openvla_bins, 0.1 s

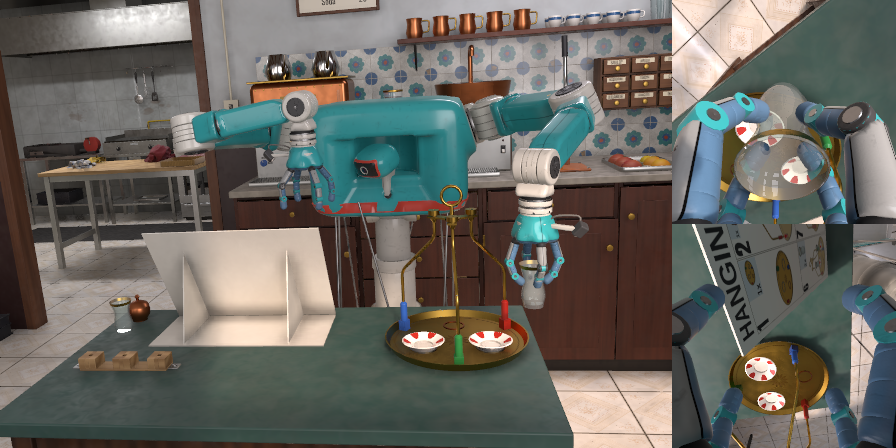R -64 -54 1449, 7 97 24, 89 -17 42, 104, tips 0 -59 123, 58 0 124, 0 59 123, -59 0 123. L 376 103 1200, 5 98 21, 2 21 -98, 31, tips 0 21 123, 23 0 123, 0 -24 123, -23 0 123. Base. Camera 575, -7 -97 -22

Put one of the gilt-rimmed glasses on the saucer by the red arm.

128 128 128 128 128 128 210 128 128 128 128 128 128 128 128 128 128 128 128 128 128 128 128 128 128 34 128 128 128 128 128 128 128 128 128 128 128 128 127 127 135
